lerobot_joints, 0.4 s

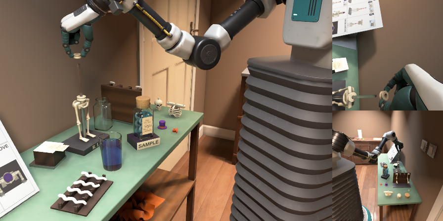R joints 50 0 81 -19 -90 -10, 632 -302 296, 0 -35 -94, 100 -7 2, 8, tips 15 30 124, 15 62 126, 7 44 68, -10 41 60, -22 40 55. Torso joints 359. Base. Camera 767 552 427, -42 -84 -34, -90 44 2
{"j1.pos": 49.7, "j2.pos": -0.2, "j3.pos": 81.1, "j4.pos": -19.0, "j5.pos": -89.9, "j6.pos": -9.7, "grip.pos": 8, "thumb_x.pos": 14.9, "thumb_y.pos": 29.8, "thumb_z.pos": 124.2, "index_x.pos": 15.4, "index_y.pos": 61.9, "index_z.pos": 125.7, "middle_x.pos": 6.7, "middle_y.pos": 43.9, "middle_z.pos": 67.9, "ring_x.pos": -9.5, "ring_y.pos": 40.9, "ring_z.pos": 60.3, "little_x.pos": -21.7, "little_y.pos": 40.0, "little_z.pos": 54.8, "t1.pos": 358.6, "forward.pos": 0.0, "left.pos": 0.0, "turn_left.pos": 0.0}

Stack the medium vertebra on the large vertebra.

{"j1.pos": 48.0, "j2.pos": 1.8, "j3.pos": 82.9, "j4.pos": -12.7, "j5.pos": -90.1, "j6.pos": -6.3, "grip.pos": 0, "thumb_x.pos": 15.3, "thumb_y.pos": 34.1, "thumb_z.pos": 123.2, "index_x.pos": 16.4, "index_y.pos": 57.3, "index_z.pos": 124.5, "middle_x.pos": 6.7, "middle_y.pos": 44.0, "middle_z.pos": 67.3, "ring_x.pos": -9.6, "ring_y.pos": 40.8, "ring_z.pos": 60.3, "little_x.pos": -21.4, "little_y.pos": 40.0, "little_z.pos": 55.0, "t1.pos": 358.6, "forward.pos": 0.1, "left.pos": 0.0, "turn_left.pos": 0.0}
